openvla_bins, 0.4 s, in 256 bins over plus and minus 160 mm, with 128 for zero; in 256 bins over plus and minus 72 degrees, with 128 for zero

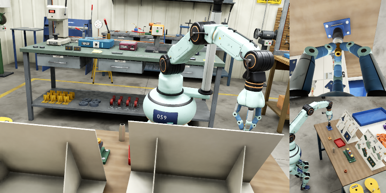R 376 115 983, -6 95 32, 71 26 -66, 10, tips 0 -12 147, 12 7 146, -12 7 147. Base. Camera 561, 6 -95 -32

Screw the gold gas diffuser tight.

128 128 128 123 209 155 0 128 128 128 128 128 128 128 128 128 128 128 128
